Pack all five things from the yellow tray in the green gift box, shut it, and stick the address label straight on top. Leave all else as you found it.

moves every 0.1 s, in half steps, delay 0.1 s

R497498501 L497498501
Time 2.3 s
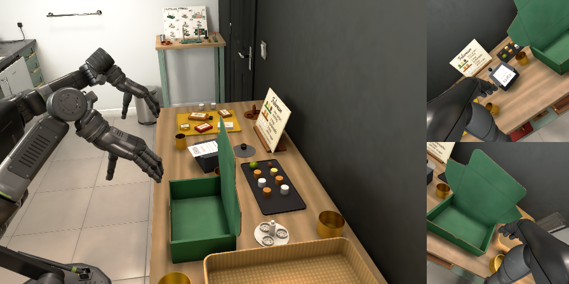C532 R450615403500600500600500508096t515488623i521606624m504606625r487607622l472604602e384608348 L432626506500600500400500492096t515512623i521394624m504394625r487393622l472396602e374606570

B504501499
B514502497
B527503493
B539505490
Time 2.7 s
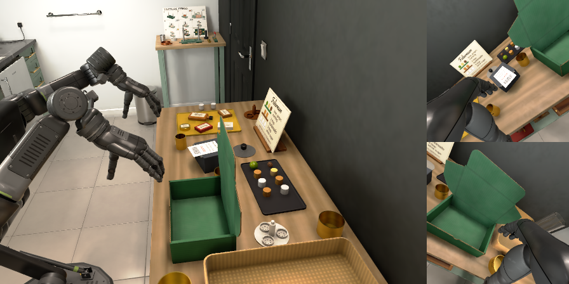C532 R451614403500600500600500507096t515488623i521606624m504606625r487607622l472604602e386608348 L434625506500600500400500493096t515512623i521394624m504394625r487393622l472396602e377606571

B548506488
B553507488
B553506487
B550506488
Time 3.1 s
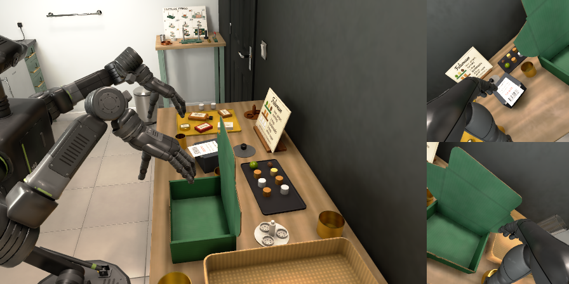C532 R472616402499600500600501504096t515488623i521606624m504606625r487607622l472604602e401608350 L458626506499600500400499496096t515512623i521394624m504394625r487393622l472396602e400606572

B544505489
B533504492
B521503495
hold
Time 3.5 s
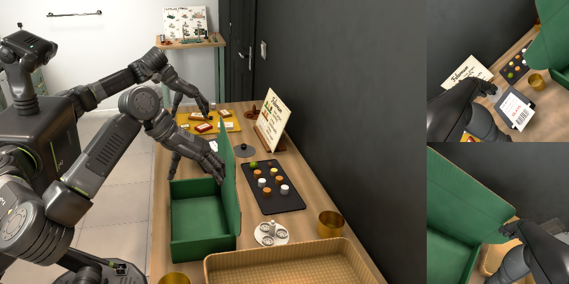C532 R488616401499600500600501501096t515488623i521606624m504606625r487607622l472604602e416608350 L477626505499600500400499499096t515512623i521394624m504394625r487393622l472396602e422606573

hold
hold
hold
hold
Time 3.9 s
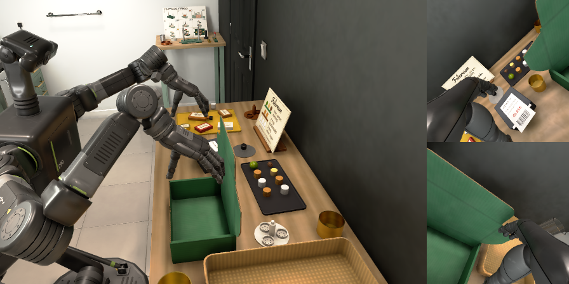C532 R486614401500600500600500501096t515488623i521606624m504606625r487607622l472604602e418608350 L476625505500600500400500499096t515512623i521394624m504394625r487393622l472396602e424606573

hold
hold
hold
hold
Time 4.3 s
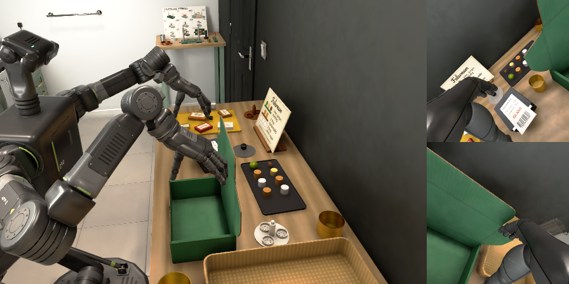C532 R488615401499600500600501501096t515488623i521606624m504606625r487607622l472604602e418608351 L478626505499600500400499499096t515512623i521394624m504394625r487393622l472396602e424606573

hold
hold
R491492479503504499500 L499506530502496501500
R481486454506508500500 L499512564504492501500
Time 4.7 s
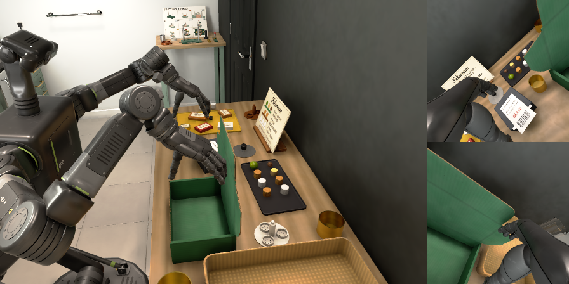C532 R487615401500600500600500500096t515488623i521606624m504606625r487607622l472604602e418608351 L477626505500600500400500499096t515512623i521394624m504394625r487393622l472396602e424606573

R471476429513516501500 L499516594507488503500
R465472416517520500500 L499518609509484505500
R463472407520524499500 L501522616511480506500
R465474407520522499500 L504524615511480506500e451514544
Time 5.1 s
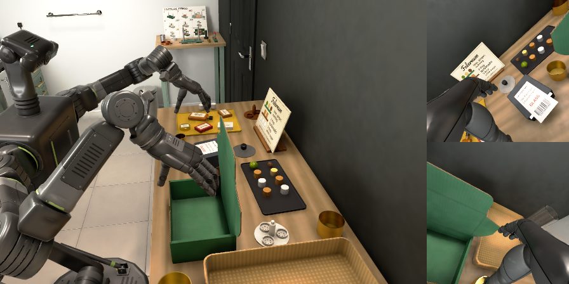C532 R482611386501600510599500489096t515488623i521606624m504606625r487607622l472604602e410609344 L478629524497600505401497490096t515512623i521394624m504394625r487393622l472396602e418609581

R466476410519522496500 L503524617511480506500e451508539
R467478417515520495500 L501522616511480506500
R472480434510514495500 L496522616510480508500
R480484452508508497500 L496522616508482507500
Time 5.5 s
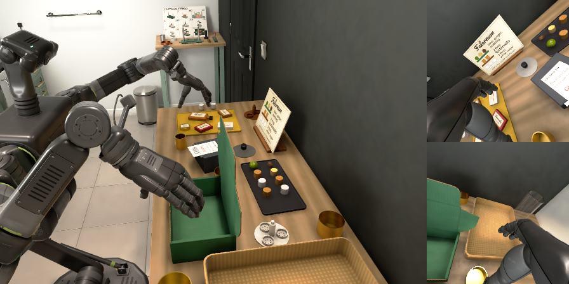C532 R476607369505598521597500475096t515488623i521606624m504606625r487607622l472604602e399611337 L478634547491599511403494476096t515512623i521394624m504394625r487393622l472396602e408612589

R490490477503504499500 L496524616508482507500
R497496492 L496524618509480505500
L495524616508482507500
L495522609508484507500
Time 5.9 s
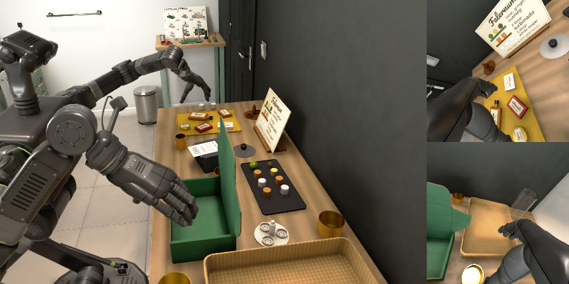C532 R474605365507597523596500472096t515488623i521606624m504606625r487607622l472604602e395612335 L477639571485598515408491463096t515512623i521394624m504394625r487393622l472396602e400615594

L496516588507488505500e474502512
L497512565504492501500
L498504533502496501500
L497502514
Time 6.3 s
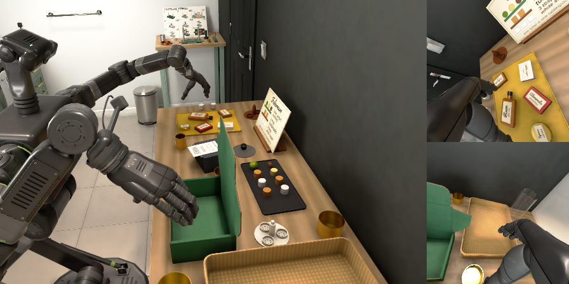C532 R474605365507597523596500472096t515488623i521606624m504606625r487607622l472604602e395611335 L477643587480597516411489456096t515512623i521394624m504394625r487393622l472396602e395616597

R498498499
hold
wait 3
R496496500 L498496499
hold
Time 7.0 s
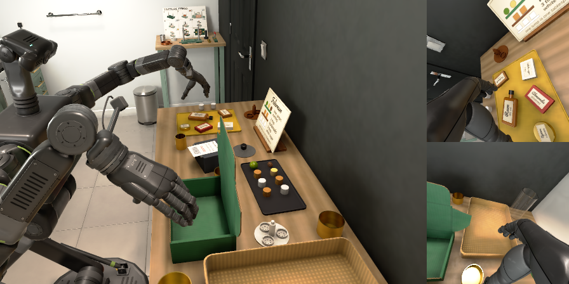C532 R474605365507597523596500472096t515488623i521606624m504606625r487607622l472604602e395611335 L477643588480596517411489455096t515512623i521394624m504394625r487393622l472396602e394616597

hold
hold
L499508508499492497500t500498501i500502501m500503500r500503500l500502501
L502518518498482495500t500492501i500508501m500508500r500508500l500506503
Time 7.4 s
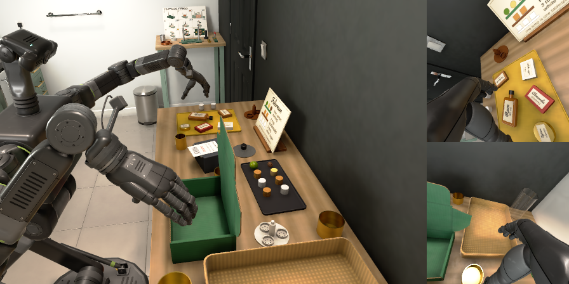C532 R474605365507597523596500472096t515488623i521606624m504606625r487607622l472604602e395611335 L477643588480597516411489455096t515512623i521394624m504394625r487393622l472396602e394616597

L503524527496472494500t500489501i500511501m500512500r500512500l500508504
L505522527494468493500t500488500i500512500m500512500r500512500
L505520526495464492500t500493501i500502500m500501500r500506500l500504502
L506518524495464490500t500478500i500511501m500505500r500504500l501504502
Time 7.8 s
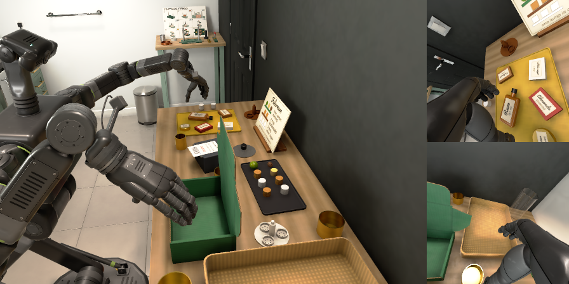C532 R474605365507597523596500472096t515488623i521606624m504606625r487607622l472604602e395611335 L478648593481598509421491439077t515499624i521408625m504407625r488407622l472404606e394617597

L505518526497464490500t500496500i500502500m500501500
L504518529497464490500t501482499i500510500m500507500
L501522530499466491500t500509499i500497499m500502500
L500528534500466489500m500501500
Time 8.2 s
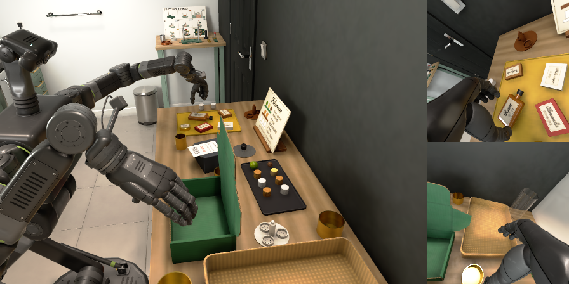C532 R474605365507597523596500472096t515488623i521606624m504606625r487607622l472604602e395611335 L479652598486599503438494421058t516485625i521414626m504410625r488409622l473407608e395619597

L498536538500466489500
L497542542499466487500
L495548536501466487500t500502500
L495550530501468487500e492508503
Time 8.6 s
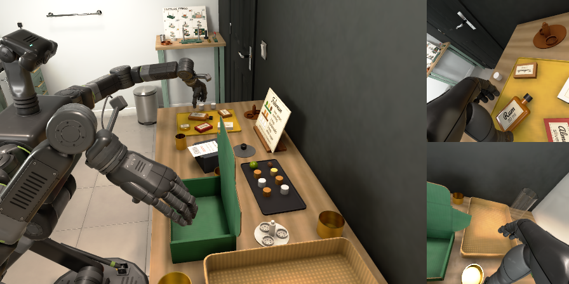C532 R474605365507597523596500472096t515488623i521606624m504606625r487607622l472604602e395611335 L480660606494600500458497409071t515496624i521410625m504410625r488409622l473407608e395621597

L496542516502474490500
L497528507500482494500
R498496499 L497514501501490496500
hold
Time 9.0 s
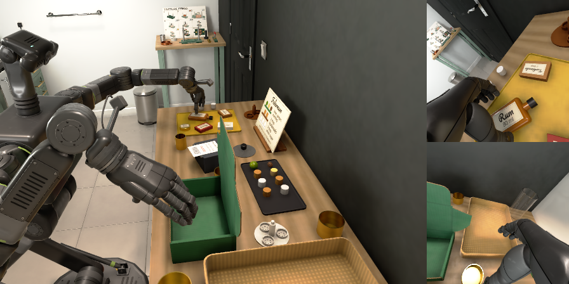C532 R474605365507597523596500472096t515488623i521606624m504606625r487607622l472604602e395612335 L479668609500600500474500403072t515497624i521410625m504410625r488409622l473407608e394623597

L498498499
hold
hold
L497516501499504502500
L495534502497506501500
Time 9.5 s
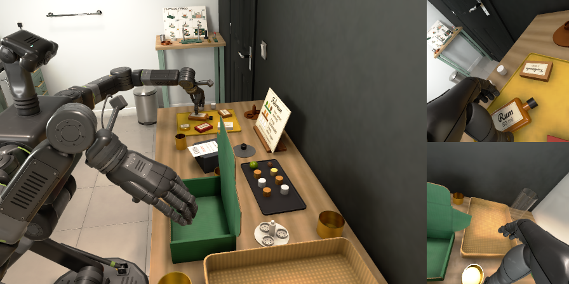C532 R474605365507597523596500472096t515488623i521606624m504606625r487607622l472604602e395612335 L479668609500600500475500403072t515497624i521410625m504410625r488409622l473407608e394623597

L495546502
R498498499 L497542501500502500500
L498526499
L498510499
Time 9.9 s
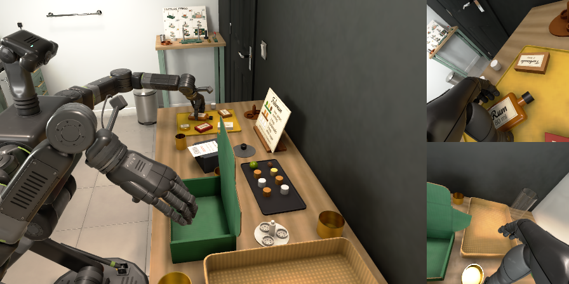C532 R474605365507597523596500472096t515488623i521606624m504606625r487607622l472604602e395612335 L479677609499600500472499404072t515497624i521410625m504410625r488409622l473407608e393625598

hold
hold
Lt500496500i500504500m500503500r500503500l500502501
Lt500494500i500506500m500505500r500505500l500504501
Lt500494500i500506500m500505500r500505500l500505501
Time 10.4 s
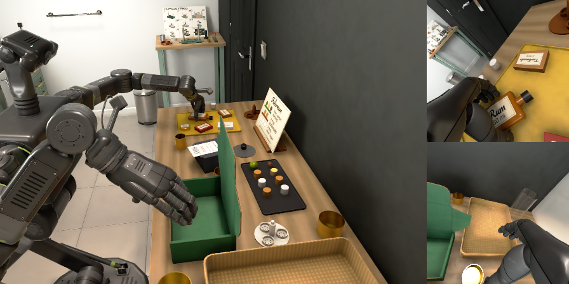C532 R474605365507597523596500472096t515488623i521606624m504606625r487607622l472604602e395612335 L479678609500600500472500404068t515495624i521412625m504411625r488410622l473408608e393626598

Lt500494500i500506500m500505500r500505500l500506501
Lt500501500i500506500m500505500r500505500l500505500
Lt500502500i500505500m500505500r500505500l500505500
Lt500502500i500500501m500505500r500505500l500504500
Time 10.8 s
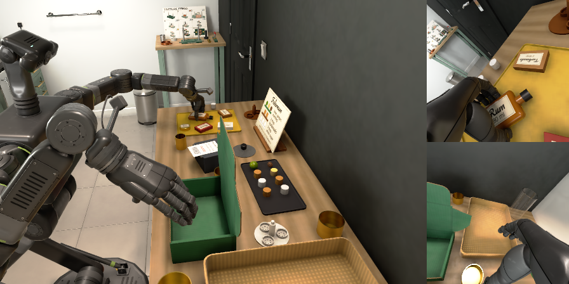C532 R474605365507597523596500472096t515488623i521606624m504606625r487607622l472604602e395612335 L479678609500600500472500404059t515492624i521418625m504418625r488417622l473416609e393626598

Li500499500m500505500r500505500l500504500
Lm500502500r500505500l500504500
Lt500489500i500505499r500504500l500504500
Lt501480499i500510499m500503499
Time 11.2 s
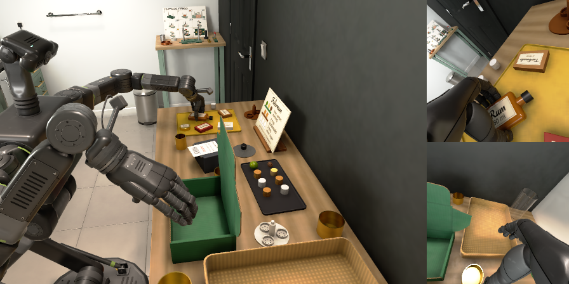C532 R474605365507597523596500472096t515488623i521606624m504606625r487607622l472604602e395612335 L479678609500600500472500404059t515494624i521418625m504421626r488422622l473421609e393626598

Lt501473497i500513499m500505499
Lt501475497m500506498r500504499
Lt500475496i500513498m500508498l500502500
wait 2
L499474491500504500500
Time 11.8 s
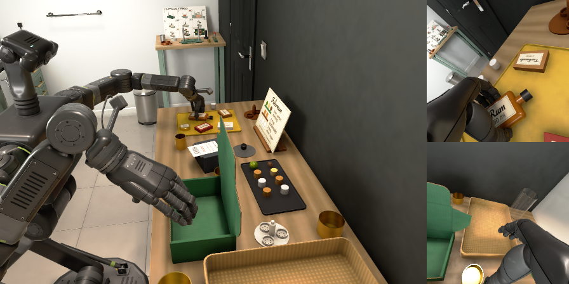C532 R474605365507597523596500472096t515488623i521606624m504606625r487607622l472604602e395612335 L479678609500600500472500404054t516490624i521421625m504421625r487422622l473425609e393626598

L500450478498510499500
L501436451498516499500
L503438424497520501500
L505446401495524502500
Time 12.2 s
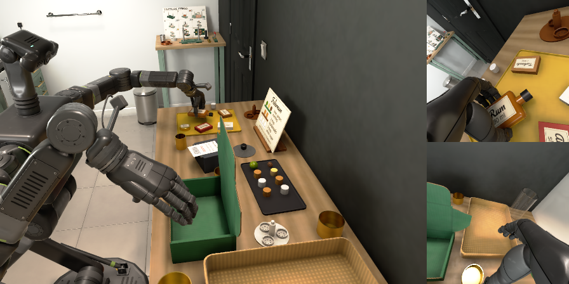C532 R474605365507597523596500472096t515488623i521606624m504606625r487607622l472604602e395612335 L479669603500600499465499406054t516490624i521421625m504421625r487422622l473425609e393624598

L504454393495526502500e520482493
L504464388495528502500
L504468388495526502500
L505472386495526502500t499475497
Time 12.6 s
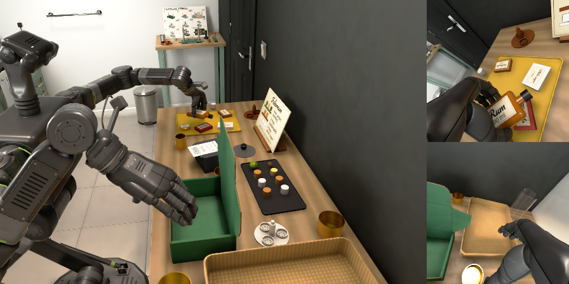C532 R474605365507597523596500472096t515488623i521606624m504606625r487607622l472604602e395612335 L480661581498600496448495415054t516490624i521421625m504421625r487422622l473425609e396621596

L504476384495526502500
L504478384495528502500
L501478385497530501500
L498480386497530501500e546490470
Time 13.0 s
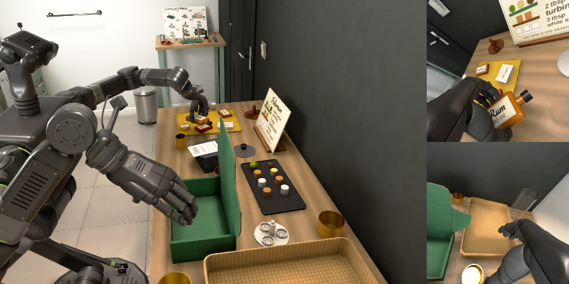C532 R474605365507597523596500472096t515488623i521606624m504606625r487607622l472604602e395612335 L481657558495600494433492426054t515491624i521421625m504421625r487422621l473425609e404621592

L498480386497530501500e547488466
L496482385498530499500e548488463
L496484385498530499500e550492459
L496488385499528497500e553494452
